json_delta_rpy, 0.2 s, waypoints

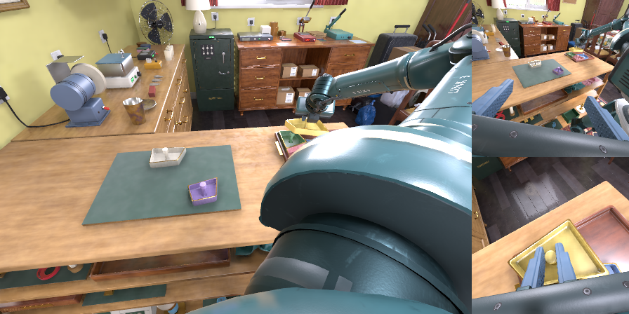R 284 -760 115, 29 -59 -75, -90 -43 -1, 17. L 356 287 364, 19 -94 -28, -98 -16 -13, 110. Base. Head -52 40. Camera 81 -68 492, 47 -61 -64, -79 -61 0

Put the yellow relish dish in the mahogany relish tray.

{"right": {"position": {"x": -14.4, "y": -29.0, "z": -1.0}, "rotation": {"roll": 0.0, "pitch": 0.0, "yaw": -6.5}, "grip": 0.00}, "left": {"position": {"x": -0.1, "y": 0.2, "z": -0.1}}, "head": {"pan": 0.1, "tilt": 0.0}}
